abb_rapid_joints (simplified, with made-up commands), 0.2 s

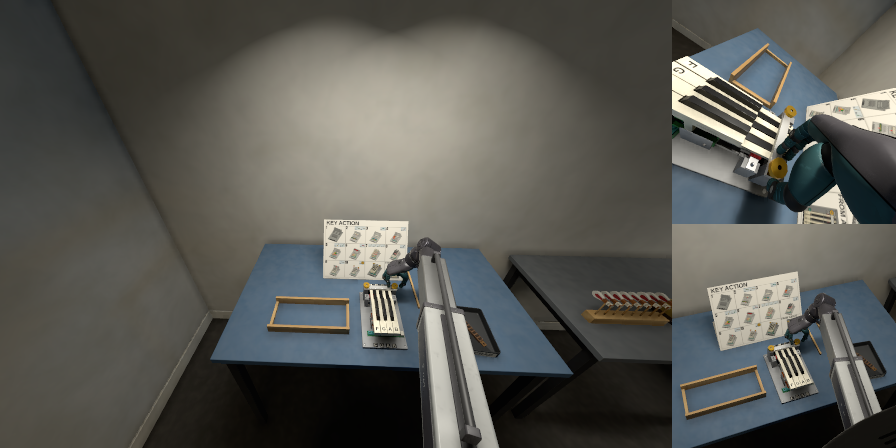R joints 14 86 195 32 -87 -94, 711 -63 116, -1 -8 -100, 21 97 -8, 35, tips 15 23 122, 23 72 123, 6 73 123, -9 31 78, -18 32 70. Torso joints 693. Base. Camera 43 173 872, 83 2 -56, 3 -100 0
MoveAbsJ [13.6,85.9,195.1,32.2,-87.0,-93.6], v10, fine, tool0;
g_MoveTo 34.8;
Set_thumb [15.1,22.7,122.1];
Set_index [23.4,72.4,123.3];
Set_middle [6.2,72.6,122.8];
Set_ring [-8.8,31.2,78.1];
Set_little [-18.0,31.9,69.7];
Set_torso [693.1];
Set_base [0.0,0.0,0.0];

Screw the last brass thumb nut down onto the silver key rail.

MoveAbsJ [12.3,86.2,237.5,29.4,-100.7,-114.6], v1000, fine, tool0;
Set_thumb [15.0,22.3,122.1];
Set_index [23.4,73.1,123.2];
Set_middle [6.1,73.2,122.8];
Set_ring [-8.8,31.0,77.4];
Set_little [-17.7,32.2,70.5];
Set_base [0.0,0.1,0.0];
